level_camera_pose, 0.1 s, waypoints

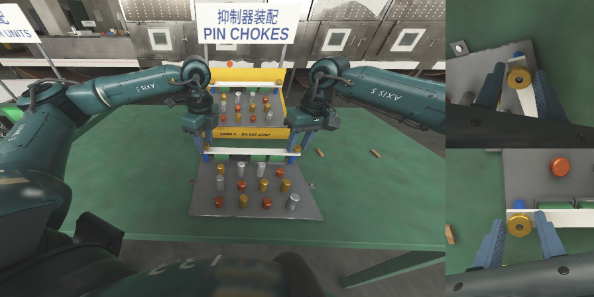R 228 290 353, 0 100 0, -98 0 -19, 36. L -57 292 364, 1 100 1, 49 -2 87, 36. Base. Head 23 40. Camera 1218, 0 64 77, 100 0 0
R557573338500600500402500481036 L486573341501600501549498587036 B500500500 E500500

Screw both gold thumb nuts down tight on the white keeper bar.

R557573338500600500402501480000 L486573341501600501549498587000 E497499
